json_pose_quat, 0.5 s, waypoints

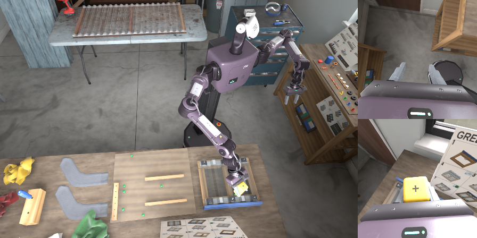R 728 -349 248, 64 9 -76, 13 -99 0, 42. L 356 387 204, 35 -12 -93, -34 -94 -1, 62. Base. Camera 868 -822 1404, -51 27 -82, 45 89 2
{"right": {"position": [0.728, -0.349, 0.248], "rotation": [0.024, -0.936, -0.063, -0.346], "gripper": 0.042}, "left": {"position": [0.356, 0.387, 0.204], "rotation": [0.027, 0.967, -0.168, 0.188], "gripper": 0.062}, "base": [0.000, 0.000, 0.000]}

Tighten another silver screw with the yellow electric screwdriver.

{"right": {"position": [0.727, -0.349, 0.240], "gripper": 0.032}}
